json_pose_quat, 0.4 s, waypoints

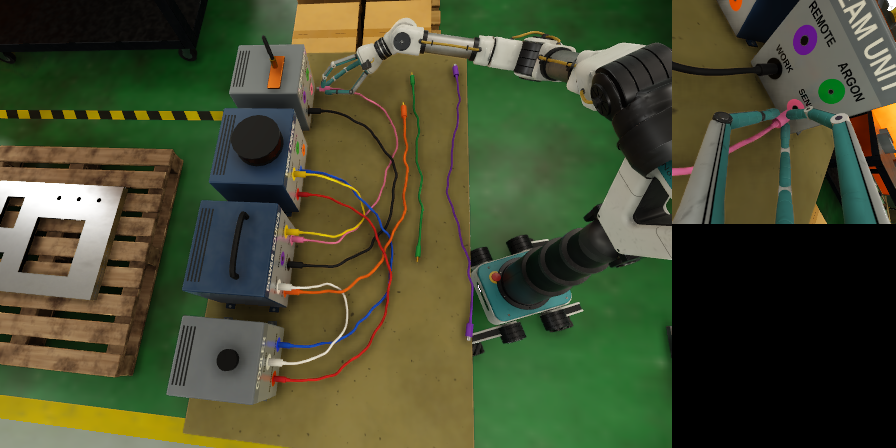R 508 -743 52, 88 -5 -47, 12 -94 33, 13, tips 0 -14 199, 9 5 197, -11 9 198. Base. Camera 580 96 1089, 2 -34 -94, -96 27 -12
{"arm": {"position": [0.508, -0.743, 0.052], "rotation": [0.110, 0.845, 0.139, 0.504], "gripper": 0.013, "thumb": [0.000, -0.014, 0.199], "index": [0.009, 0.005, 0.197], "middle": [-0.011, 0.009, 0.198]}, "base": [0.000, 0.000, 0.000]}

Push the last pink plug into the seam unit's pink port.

{"arm": {"position": [0.523, -0.748, 0.052], "gripper": 0.000, "thumb": [-0.001, -0.004, 0.196], "index": [0.007, 0.005, 0.197], "middle": [0.000, -0.005, 0.192]}}
